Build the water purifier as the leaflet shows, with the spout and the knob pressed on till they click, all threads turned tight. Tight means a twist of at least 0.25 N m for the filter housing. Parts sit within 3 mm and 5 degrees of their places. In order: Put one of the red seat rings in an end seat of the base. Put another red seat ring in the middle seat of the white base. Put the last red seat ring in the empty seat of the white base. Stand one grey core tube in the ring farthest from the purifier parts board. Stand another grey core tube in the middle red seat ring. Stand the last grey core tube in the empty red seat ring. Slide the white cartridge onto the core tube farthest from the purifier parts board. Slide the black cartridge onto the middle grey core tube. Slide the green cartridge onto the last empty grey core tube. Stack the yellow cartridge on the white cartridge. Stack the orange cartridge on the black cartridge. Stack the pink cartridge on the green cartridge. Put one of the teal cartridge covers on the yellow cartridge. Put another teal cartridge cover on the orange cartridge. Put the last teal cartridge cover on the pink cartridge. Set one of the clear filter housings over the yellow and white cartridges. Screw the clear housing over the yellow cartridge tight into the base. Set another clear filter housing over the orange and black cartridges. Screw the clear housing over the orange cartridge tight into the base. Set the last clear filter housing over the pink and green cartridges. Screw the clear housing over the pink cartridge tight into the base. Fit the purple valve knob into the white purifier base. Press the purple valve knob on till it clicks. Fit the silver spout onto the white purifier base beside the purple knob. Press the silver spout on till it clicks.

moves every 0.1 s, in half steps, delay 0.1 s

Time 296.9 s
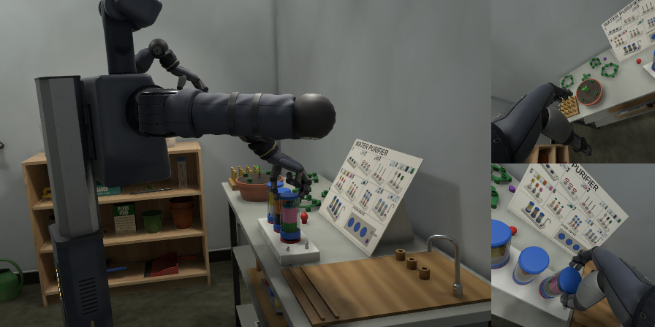C512 R528584544500600500597500525057t514510624i524582625m506583626r490543556l478542551e533523466 L448520661500600500406500465096t515512623i521394624m504394625r487393622l472396602e359515659

R500498500501396501500t501500500r500498506l501498505
R500498500503402500500r500499505l501497505
R500498500503412500500r500499503l501498505
R503498500503420500500m501500500r500498503l500500503e482480471 Le500502500
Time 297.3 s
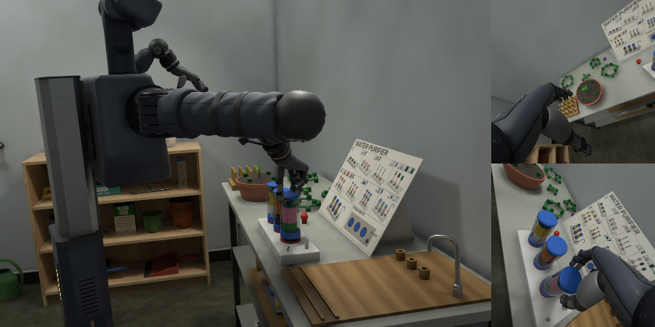C512 R527585543500600499555501584059t514510624i524583625m506584626r490541561l479540556e524520445 L448520661500600500406500465096t515512623i521394624m504394625r487393622l472396602e359515659

R503498500501426501500r500498503l500500502
R503498500500430500500r500499503l500500502
R501500501501430499500r500500502
R501500501503428500500
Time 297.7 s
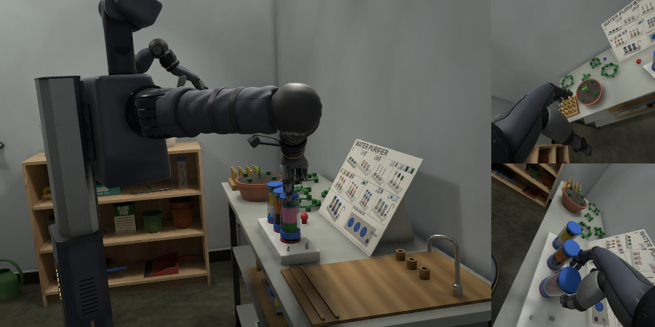C512 R528584543500600499504501600059t514510624i524583625m507584626r490539564l478539559e522516442 L448520661500600500406500465096t515512623i521394624m504394625r487393622l472396602e359515659

R500500500501424501500r500501501e516524524 Le500500500
R499500499500420500500r500501501
R497500500500410500500
R499500501500398500500
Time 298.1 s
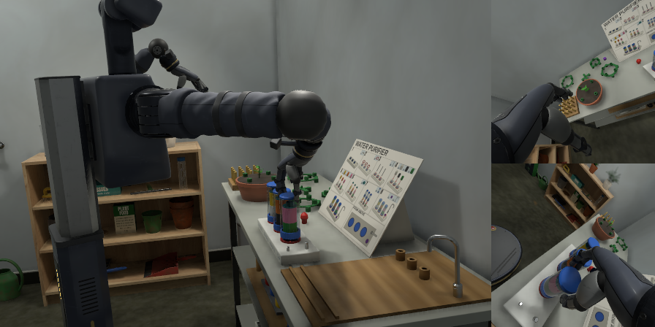C512 R528584543500600500450500587059t514510624i524583625m507584626r490540566l478539559e525520447 L448520661500600500406500465096t515512623i521394624m504394625r487393622l472396602e359515659

R500500503500392500500
R501500501500392500500e534506593
R500500500500392500500
R500500500500392500500e523494595
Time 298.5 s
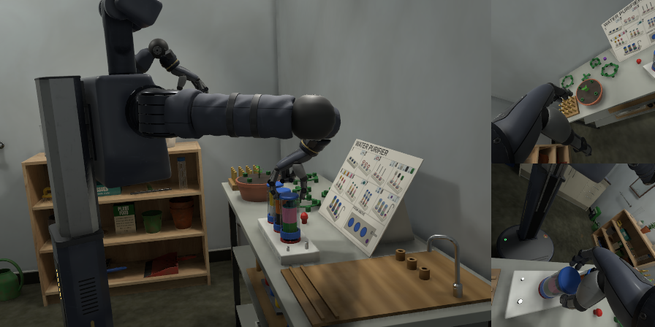C512 R528584543500600500404500527059t514510624i524583625m507584626r490540566l478539559e533523464 L448520661500600500406500465096t515512623i521394624m504394625r487393622l472396602e359515659

R499500499499392499500e518486592
R500500500499392499500
R500500500499392499500e506488573
R501500501500392497500e502468568 Le499500499
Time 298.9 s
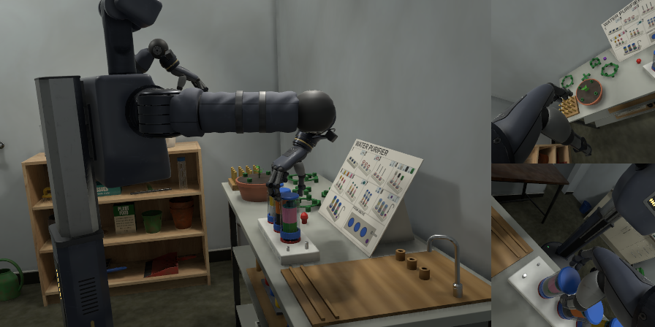C512 R527584544499600501413499450059t514510624i524583625m507584626r490540566l478539559e536521482 L448520661500600500406500465096t515512623i521394624m504394625r487393622l472396602e359515659

R501500499500392497500e499452562
R500500497499400499500e496448549
R499500499499438499500
R500500500500478500500
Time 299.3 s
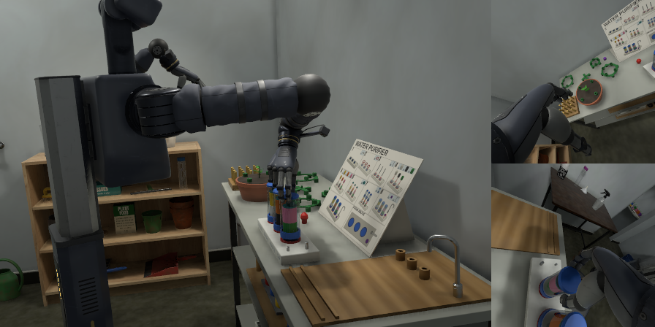C512 R528584543500600500469500405059t514510624i524583625m507584626r490540566l478539559e536513495 L448520661500600500406500465096t515512623i521394624m504394625r487393622l472396602e359515659

hold
R501500499500500500500
Rt501505500i500496500m500496500
R499502501i500495500m500495500
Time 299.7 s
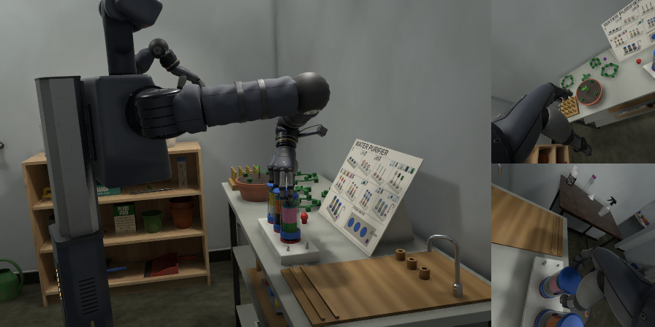C512 R528584543500600500473500404059t514510624i524583625m507583626r490540566l478539559e536512496 L449520661500600500406500465096t515512623i521394624m504394625r487393622l472396602e359515659

R500504500500502500500t500505500i500495500m500495500
R500506500500506500500t500499500i499500500m500498500
R500506500500510500500t500506500i499497500m500497499
R500506500500512500500t501513499i499494500m499494499r500500497l500500498
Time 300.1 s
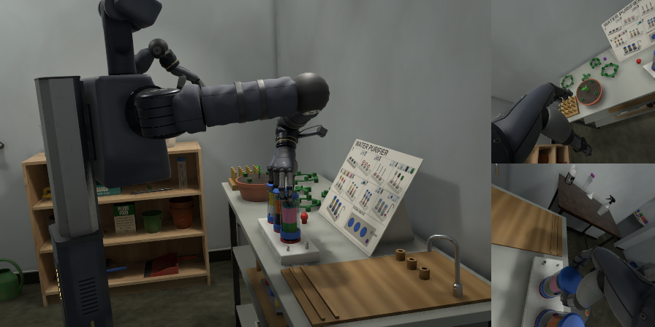C512 R528585543500600500471500404053t515513624i524580625m507580626r490540566l478539559e536512496 L448520661500600500406500465096t515512623i521394624m504394625r487393622l472396602e359515659

R500502500500522500500t502519498i500491499m499492498l501500497
R500502500500554500500r500500497e501504480
R501502499500588500500t502518497i499490498m500490498r500500497l501501498
R501502499500604500500r500500497l501500498e502510448
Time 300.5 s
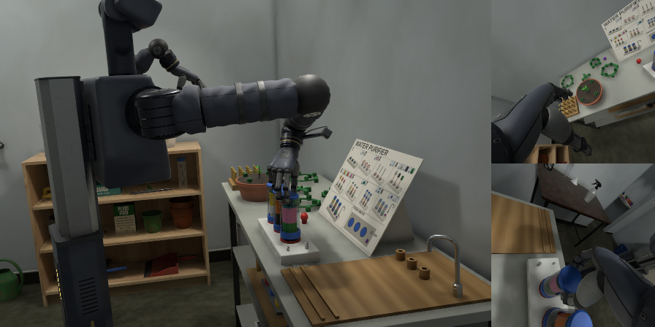C512 R528585544500600500445500417049t515515624i524579625m506579625r490540563l479540557e536513494 L448520661500600500406500465096t515512623i521394624m504394625r487393622l472396602e359516659

R501502499501608501500l500500498
R501502499501608501500i499491499r500500497l500500498e497510428
R500502500500608500500
R499502499500606500500m500491498r500501497l500501498e486502413
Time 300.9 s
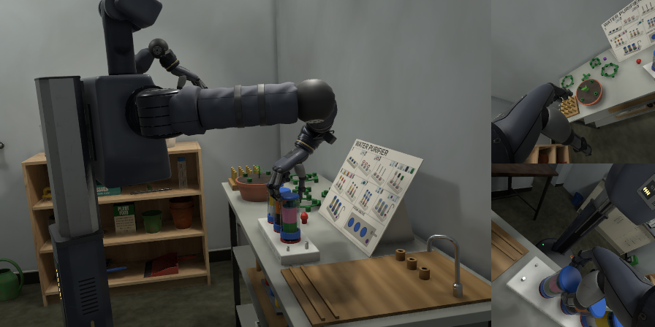C512 R528585543500600500402500480049t515515624i524579625m506579625r491540559l479540554e536516482 L448520661500600500406500465096t515512623i521394624m504394625r487393622l472396602e359515659

R499502499500606500500
R499502499501608499500e473494406
R499502499501608499500r499501499l500501498
R499502499501604499500
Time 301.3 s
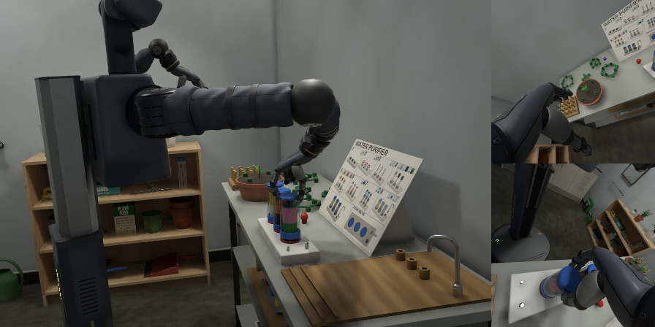C512 R528585543501600499417501556049t515514624i524579625m507578625r491541557l479541552e532515463 L448520661500600500406500465096t515512623i521394624m504394625r487393622l472396602e359515659

R500502500501600501500e466484429
R499502499501588501500r500501499
R499502499501574499500
R497502500500566500500e483498472
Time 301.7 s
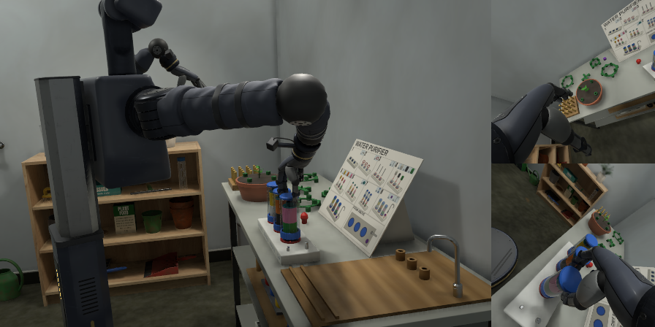C512 R528586543500600500471500596049t514514624i524579625m507578625r490542556l478542551e526513448 L448520661500600500406500465096t515512623i521394624m504394625r487393622l472396602e359516659

R497502500500564500500e487512479
R499502499500564500500
R497502500500566500500
R499502501500570500500
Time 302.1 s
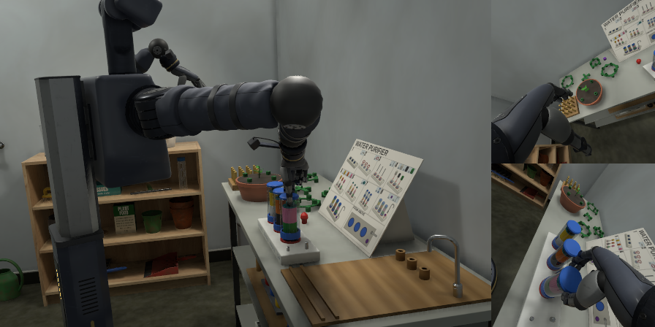C512 R528586543500600500518500598049t514515624i524579625m507579625r490542556l478542551e523513443 L448520661500600500406500465096t515512623i521394624m504394625r487393622l472396602e359515659

R499502501499572499500
R500502500499580499500
R500502500500592500500t505519497r500501500
R499502501500602500500e545512586
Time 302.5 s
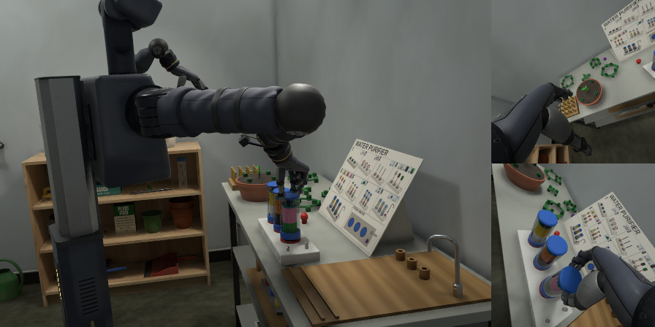C512 R528586543500600500567500574049t514514624i524579625m507579625r490542556l478542551e525517446 L448520661500600500406500465096t515512623i521394624m504394625r487393622l472396602e359515659

R499502501497606500500
R500502503497608500500
R500502503497608500500e533522621
R499502501499588499500e521504599
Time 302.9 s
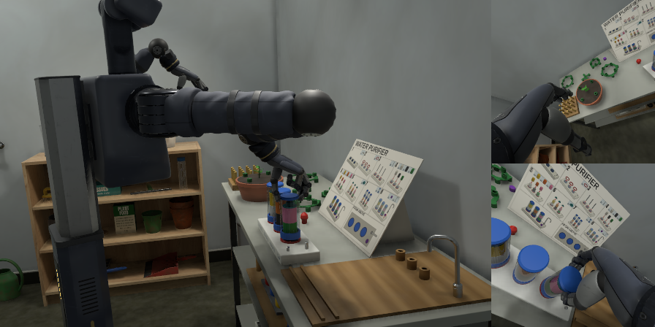C512 R528586543499600501600501506049t515514624i523579625m506578625r490543556l478542551e533520465 L448520661500600500406500465096t515512623i521394624m504394625r487393622l472396602e359515659

R499500501497548497500
hold
hold
R501498501499498501500t503515498i500493499m500493499
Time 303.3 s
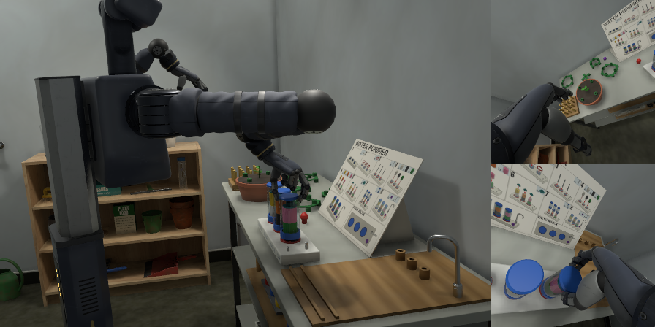C512 R528586543501600501597500476049t515515624i523579625m506579625r490543556l478542551e536521478 L448520661500600500406500465096t515512623i521394624m504394625r487393622l472396602e359515659

Rt501506500i500497500m500497500
R500496503499494501500t499499500i500501500m500501500
R500494503500484500500t499498500i500502500m500502500
R501494501500448500500t500497500i500503500m500503500
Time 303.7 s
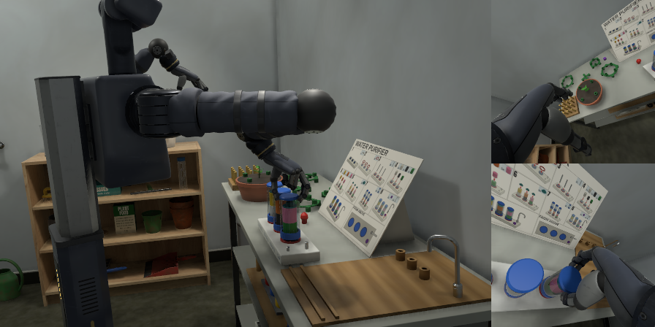C512 R528585543500600500598500479052t515513624i524580625m506580625r490543556l478542551e536521478 L448520661500600500406500465096t515512623i521394624m504394625r487393622l472396602e359515659

R500496500500412500500t500497500i500503500m500503500
R499498496500394500500e467478385
R499500496500392500500r500499502l500499501
R500500497500392500500r500500504l501497503
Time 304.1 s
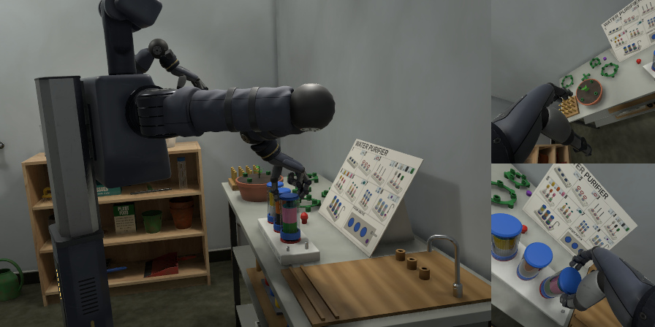C512 R528585543499600500592501540058t514510624i524583625m506583625r490543556l478542551e532518462 L448520661500600500406500465096t515512623i521394624m504394625r487393622l472396602e359515659

R500500500501396499500r500499504l501498505e456480418
R500498500503408500500t501500500r500498506
R500498500501420501500r500498505l500500502
R501500499501428501500r500499504l500500503
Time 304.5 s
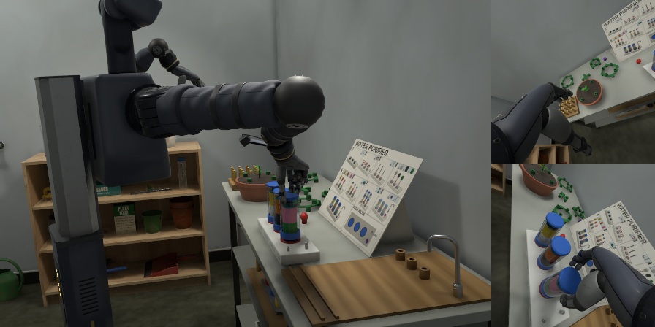C512 R527585543500600499543501590059t515510624i524583625m506583625r490541562l479539556e524514445 L448520661500600500406500465096t515512623i521394624m504394625r487393622l472396602e358515659

R503500500503434500500
R503500500501436499500r500500502l500500503e505480514
R500500500500436500500
R500498500500434500500
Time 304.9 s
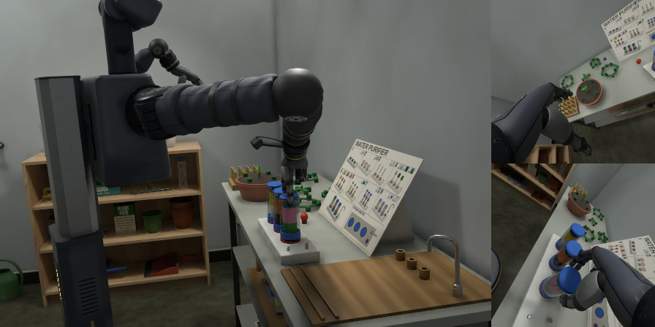C512 R528585543500600500496500600059t515510624i524583625m506583625r490541565l479539559e523510444 L448520661500600500406500465096t515512623i521394624m504394625r487393622l472396602e359515659

R499500501500432500500
R500500500500422500500
R500500500500406500500e531512558
R499500501501396501500
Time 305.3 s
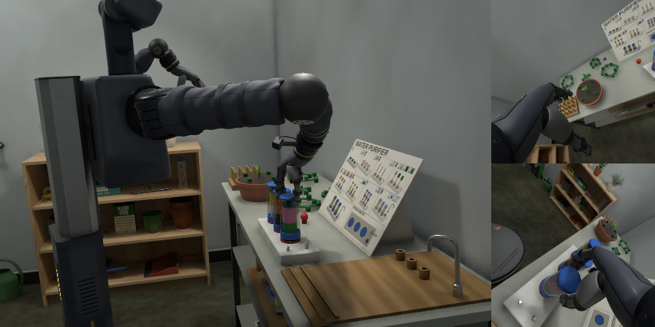C512 R528585543500600499446501584059t515510624i524583625m506583625r490540566l478539559e527512450 L448520661500600500406500465096t515512623i521394624m504394625r487393622l472396602e359515659

R499500501501392501500e535510587
R499500501500390500500
R500500500500390500500e525500593
R500500500499392499500
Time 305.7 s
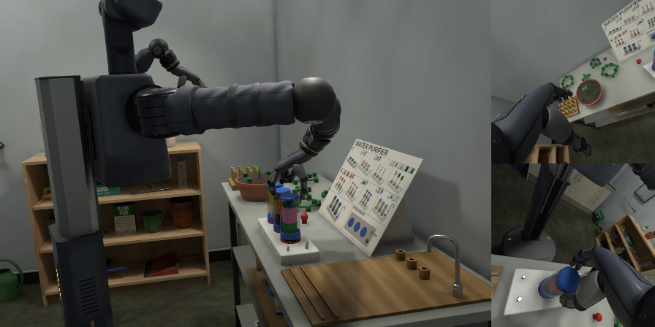C512 R528585544500600501402500520059t515510624i524583625m506583625r490540566l478539559e534515467 L448520661500600500406500465096t515512623i521394624m504394625r487393622l472396602e359515659

R500500500499392499500e512494588
R500500500499392499500
R501500499499390499500e502488571
R501500499499390499500
